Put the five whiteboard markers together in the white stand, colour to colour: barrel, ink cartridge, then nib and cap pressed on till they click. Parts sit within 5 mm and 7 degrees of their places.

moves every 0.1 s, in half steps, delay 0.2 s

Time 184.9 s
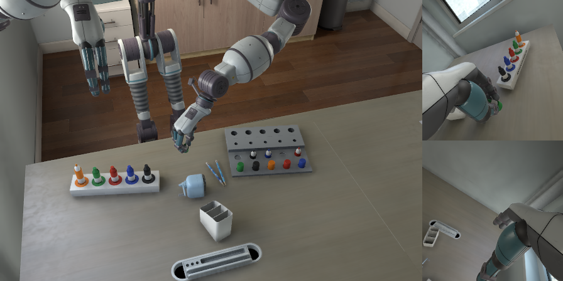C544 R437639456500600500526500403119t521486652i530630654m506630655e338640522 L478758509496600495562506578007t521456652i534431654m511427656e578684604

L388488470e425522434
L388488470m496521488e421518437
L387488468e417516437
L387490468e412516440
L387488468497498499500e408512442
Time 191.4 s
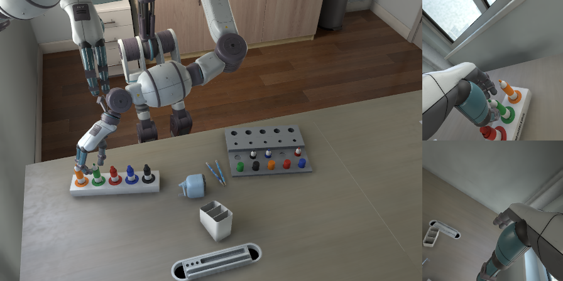C544 R437638456501600500526500403119t521486652i530630654m506630655e338640522 L404763488496598482560517578035t520467653i533412654m509413654e522701574

L500488500e504488495
L500462500m500501500e508476490
L510432501t501501501e520464487
L525414505e538456490
L555422512e562456500
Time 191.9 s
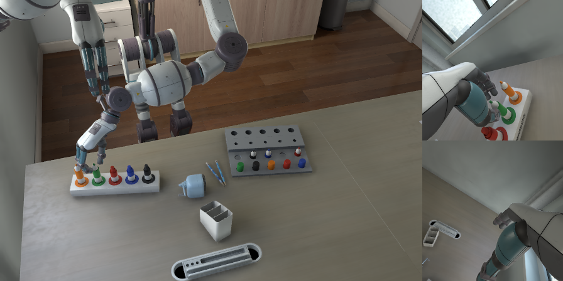C544 R437638456501600500526500403119t521486652i530630654m506630655e338640522 L404758487496598481560517578032t521467653i534415654m509416655e524697572

L586450519503502501500e585464517
L609484522e598476534
L618506524504502500500e600486545
L618514524e599488550
L618518524504502500500e594486554
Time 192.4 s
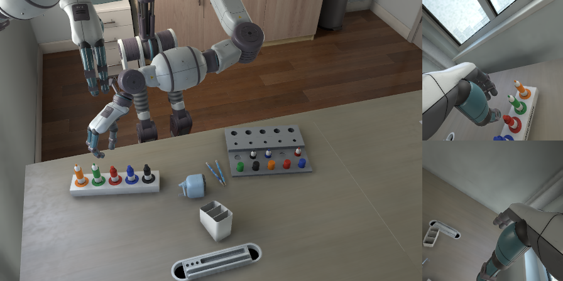C544 R437639456501600500526500403119t521486652i530630654m506630655e338640522 L422745492496598482560517578032t522468654i534415654m509416655e544689578

L616520525e591484556
L615516524504502500500
L616518525
L616518525504502500500
L616518525e574470564
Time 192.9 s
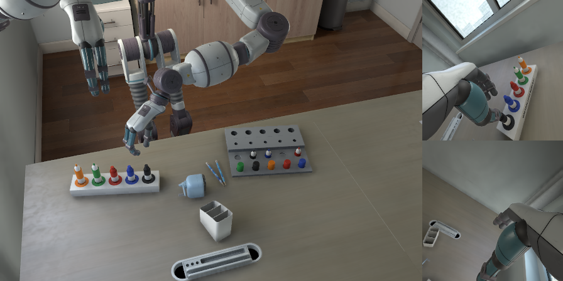C544 R437639456501600500526500403119t521486652i530630654m506630655e338640522 L451749498496599484561515577032t522468654i534415654m509416655e566686592

L615518524503502501500e571464562
L615516524503502501500
L613520525504502500500
L615516524504502500500
L617516522
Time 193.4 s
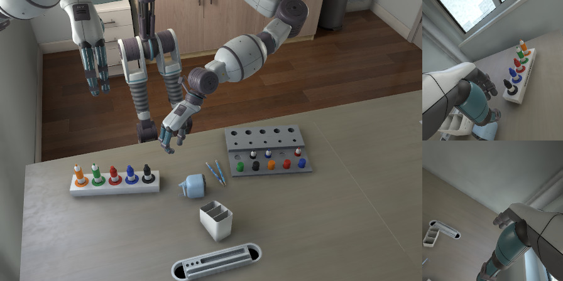C544 R437639456501600500526500403119t521486652i530630654m506630655e338640522 L480753505495599486563514577032t522468654i534415654m509416655e584679609

L616518525503502501500e547460558
L614520526504502500500
L617516522
L615518524504502500500
L615516524
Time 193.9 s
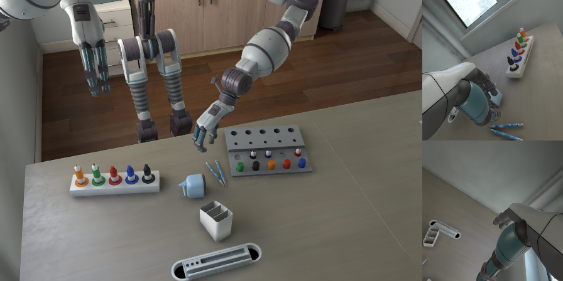C544 R437638456501600500526500403119t521486652i530630654m506630655e338640522 L509757512495599488564512576032t522468654i534415654m509416655e595670624

L615516524e524488556
L615518524504502500500e521494555
L617516522e517502553
L615518524e515510552
L615518524502502499500e511512550
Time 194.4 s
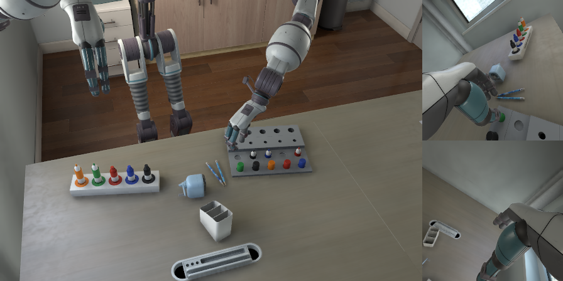C544 R437638456501600500526500403119t521486652i530630654m506630655e338640522 L538761518495599491565510575032t522468654i534415654m509416655e601668639

L615516524502502499500e508512542
L616518525503502498500e505512537
L614520526504502500500e503514531
L615518524e502512525
L612520523e502512518
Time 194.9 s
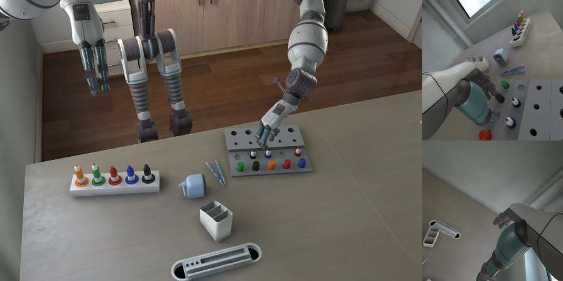C544 R437639456501600500526500403119t521486652i530630654m506630655e338640522 L567765525495600493567508574032t522468654i534415654m509416655e603672649

L608524523502502499500e499512510
L591526520503502498500
L562526512
L532524506
hold
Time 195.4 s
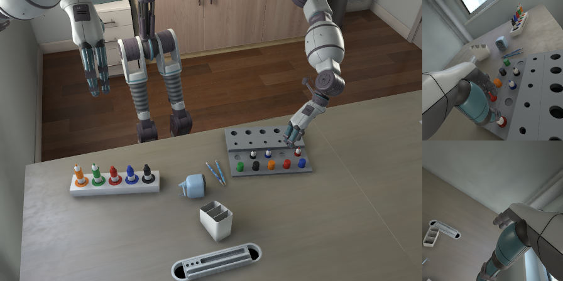C544 R437638456501600500526500403119t521486652i530630654m506630655e338640522 L593770531495600495568508573032t522468654i534416654m509416655e602675652

L502502499
hold
hold
L501526502t500497500m500502500
L501548502t500494500i500503501m500505500
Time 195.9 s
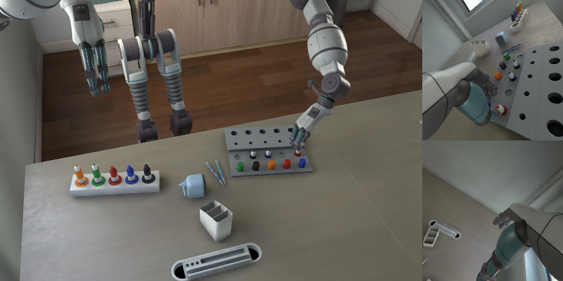C544 R437639456501600500526500403119t521486652i530630654m506630655e338640522 L595773532495600495568507573032t522468654i534416654m509416655e602676651

L499558503t500494500m500505500
L502540499t500494500i500505500m500505500
L501520497t500495500i500506500m500505500
Lt500495500i500506500m500505500
Lt500495500i500506500m500506500
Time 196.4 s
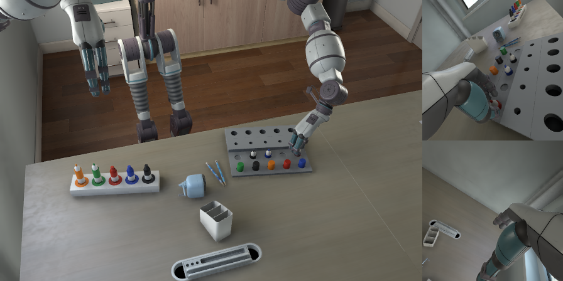C544 R437639455501600500526500403119t521486652i530630654m506630655e338640522 L596783532495600495568507573020t522461654i534420655m509422655e599682649

Lt499495500i500506500m500502500
Lt499500499i500506499m500500499
Li500507500
Lt501484495i499506498m499509497
Lt503472491i498509496m499513495
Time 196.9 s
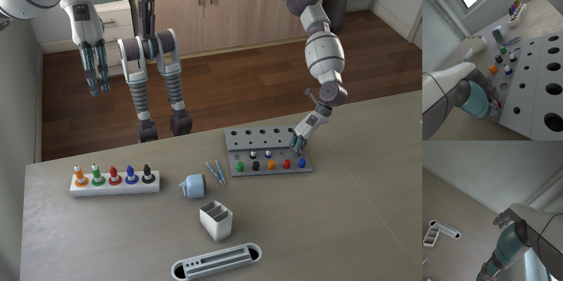C544 R437639456501600500526500403119t521486652i530630654m506630655e338640522 L595783532495600495568507573012t521459654i534428655m509425655e599682649

Lt503474492
Lt503474490i497511495m499516493
Lt503475491i497512495
Lt503474490i497513495m498517492
Lt504471488i497515494m498519491
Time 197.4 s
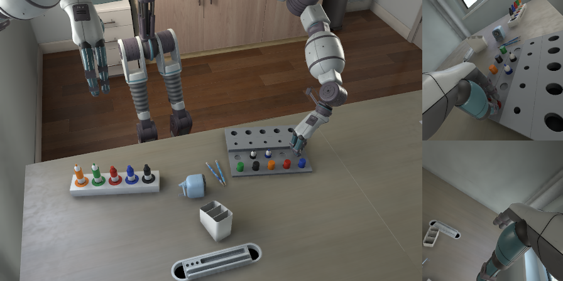C544 R437639456501600500526500403119t521486652i530630654m506630655e338640522 L596783532495600495568507573007t522454653i534429655m509425656e599682649

L499488503t504466485i497517493m498521489
L500460500t503472489i497514495m499518491e513472509
L491428497t503473489e519456514
L471406492t503475490i497512495e520448516
L442412487t503477491m501516492e515454512
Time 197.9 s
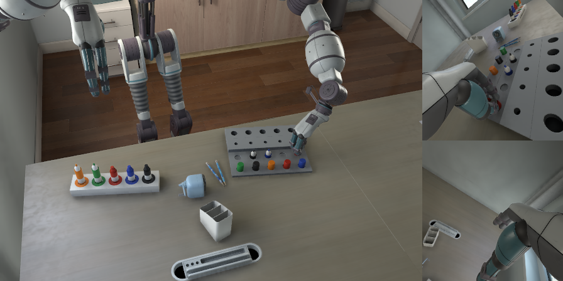C544 R437639455501600500526500403119t521486652i530630654m506630655e338640522 L595778532496600495567507574006t522453653i534429655m507426656e602677651

L412434478e509466499
L391462475t503473490i497513495m500518491e502480484
L382482471501498502500t502474490e498488475
L381486470t502473489e496490467
L378492474t503470487i496514494m498520489e493492459
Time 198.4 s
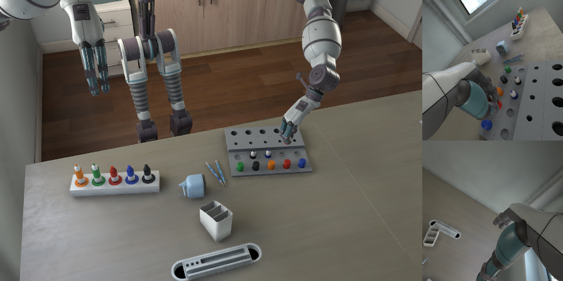C544 R437639456501600500526500403119t521486652i530630654m506630655e338640522 L576762527496600495567506574006t522454653i534430654m510425656e604669650

L378490474t504467485i496516493m498522488e490492454
L380488473e486490449
L378492474e485492443
L380494473t503473489i497513495m497520489e482494438
L380492473500498500500t502475490i497511496m496519490e478494436
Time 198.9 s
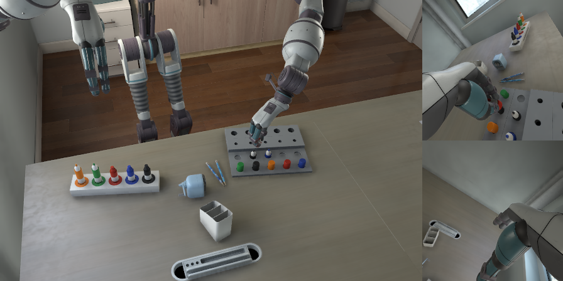C544 R437638456501600500526500403119t521486652i530630654m506630655e338640522 L546759520496600495567506574006t522454653i534430654m511425656e601667638

L382488471t503472488i497513495m496521488e474494434
L378490474t503468486i497515494m498522488e469498430
L379494475t504467486i497516494m500522488e466506429
L378490474t502473489i497513495m500519490e462510429
L382490471498498501500t501478492i497511496m499518491e456514431
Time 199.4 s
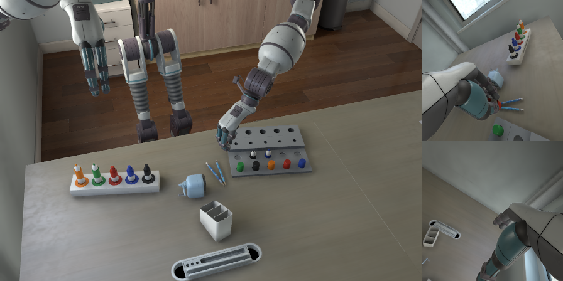C544 R437639456500600500526500403119t521486652i530630654m506630655e338640522 L516758513496600495566506575006t522453653i534429654m508426655e594666620

L380490473e450518430
L380490473t502476490i497512495m500518490e446522430
L379492475500500500500t502472489i497514495m500520489e441526431
L380492473t501477492i497511496m500518491e437526431
L380490473e432524432
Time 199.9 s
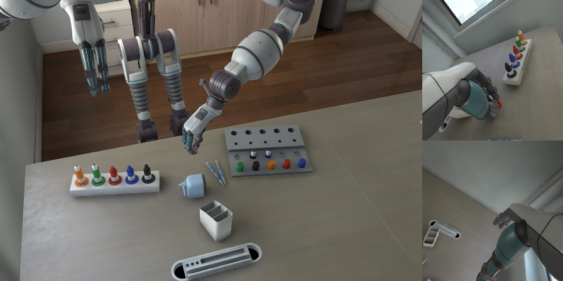C544 R437639456500600500526500403119t521486652i530630654m506630655e338640522 L486755505495600495565507576006t522454653i534430654m509426655e581671602

L380492473498498501500i497510496m498518490e428524432
L380492473t502473489i497512495m497520489
L380490473t503469487i497513495m497521488
L380490473t503466485i497515494m498523487e415518438
L380490473t503467486e411514439
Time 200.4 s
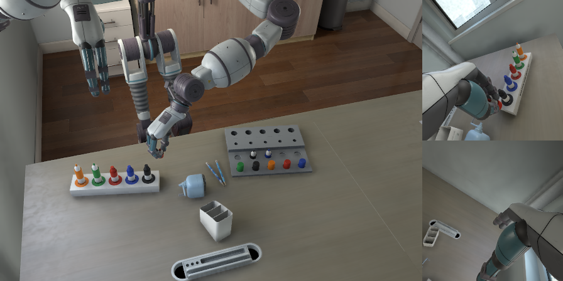C544 R437639456500600500526500403119t521486652i530630654m506630655e338640522 L456753498495600495564507576006t522454653i534430654m508426655e563677585

L383494473499498498500t502471487m504522487e407514444
L384498475t501474487i496513494m507515493e404516450
L400504478e416516461
L431514485e439518475
L464518492e466516488
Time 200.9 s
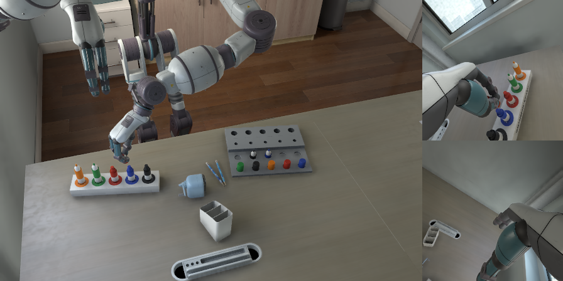C544 R437638456501600500526500403119t521486652i530630654m506630655e338640522 L427752491496600495564506577000t531441649i537426655m505431653e540680571

L488508496
L499500498
hold
hold
L502502503491500501500
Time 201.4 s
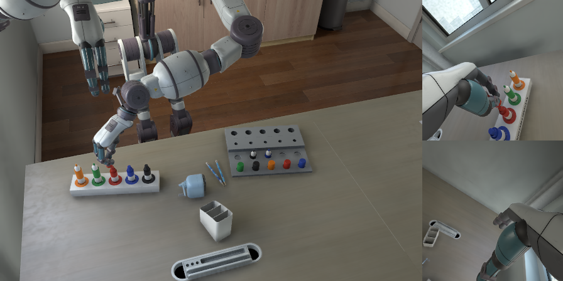C544 R437638456501600500526500403119t521486652i530630654m506630655e338640522 L420754489496600495564506577000t532441649i536425656m507434652e535682570

L504504507484500501500
L507508515477500501500
L510508515474500500500
L507508515477500501500
L505506511481500500500e515532524
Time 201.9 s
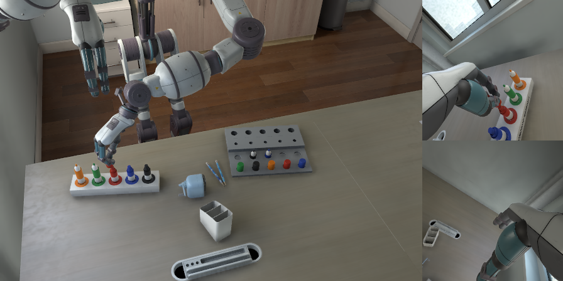C544 R437639455501600500526500403119t521486652i530630654m506630655e338640522 L421755490496598483564516576000t532441649i536425656m507434652e540688574

hold
hold
hold
hold
hold
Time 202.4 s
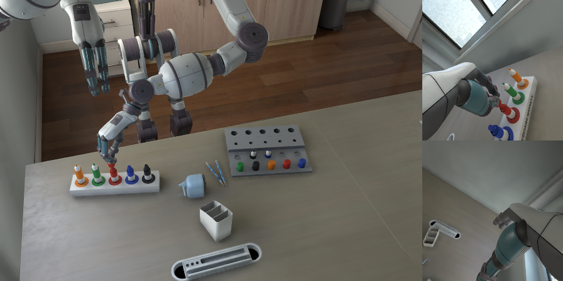C544 R437638456501600500526500403119t521486652i530630654m506630655e338640522 L421756491496596473564524573000t532441649i536425656m507434652e541692577

L503502501
L504506500
L502514499
L500520500
L500524500
L502524499
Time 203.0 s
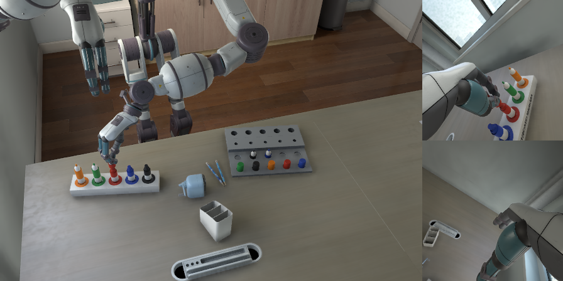C544 R437639456501600500526500403119t521486652i530630654m506630655e338640522 L422758491496596473564523573000t532441649i536425656m507434652e541694578

L500520500
L500516500
L500510500
L500504500
hold
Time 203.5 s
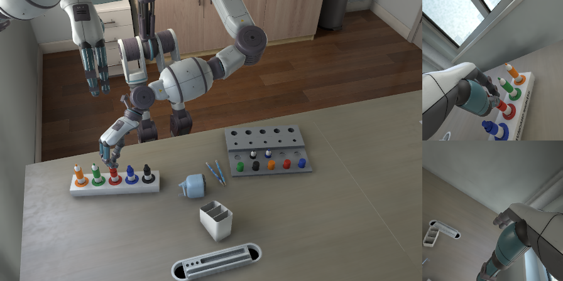C544 R437639456501600500526500403119t521486652i530630654m506630655e338640522 L422763491496596473564523573000t532441649i536425656m507434652e540696579

hold
L500510500
L500518500
L500526500
L500532500
L502534499e495510503
